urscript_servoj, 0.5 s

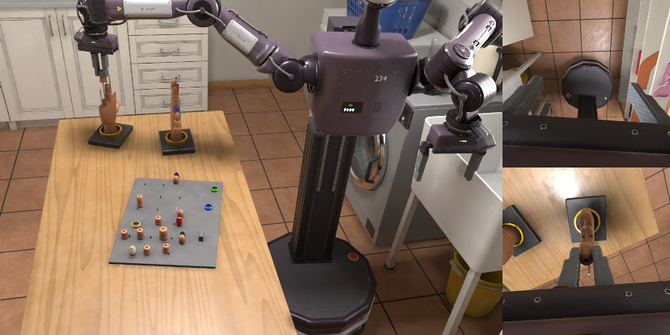R joints 19 130 -100 46 -56 77 44, -79 -788 1132, 1 0 -100, -28 -96 0, 16. L joints 143 0 -134 68 -77 64 143, 538 61 1184, 0 0 -100, 0 -100 0, 110. Torso joints 706. Base. Camera 1377 -495 1829, -80 11 -59, 9 99 6
servoj([0.3230, 2.2739, -1.7387, 0.7983, -0.9849, 1.3486, 0.7659]) # right
rq_move(219) # right
servoj([2.4915, -0.0084, -2.3471, 1.1840, -1.3459, 1.1176, 2.5033]) # left
rq_move(0) # left
set_torso([0.706])
set_base([0.000, 0.000, 0.0000])

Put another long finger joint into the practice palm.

servoj([0.4647, 2.2598, -1.7082, 0.8772, -1.0180, 1.1575, 0.7788]) # right
rq_move(255) # right
set_base([0.000, 0.000, 0.0005])
